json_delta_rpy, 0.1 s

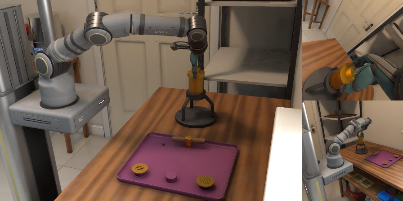R 547 194 194, 0 0 -100, -16 99 0, 59, tips 12 3 104, 18 75 106, 4 75 105. Base. Camera 856 -967 636, -36 84 -42, 93 37 -5

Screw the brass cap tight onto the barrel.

{"arm": {"position": {"x": -0.2, "y": -0.3, "z": -0.4}, "rotation": {"roll": -0.1, "pitch": 0.0, "yaw": -11.6}, "grip": 0.54, "thumb": {"thumb_x": 0.3, "thumb_y": 1.8, "thumb_z": 0.0}, "index": {"index_x": -0.3, "index_y": -1.4, "index_z": 0.0}}}
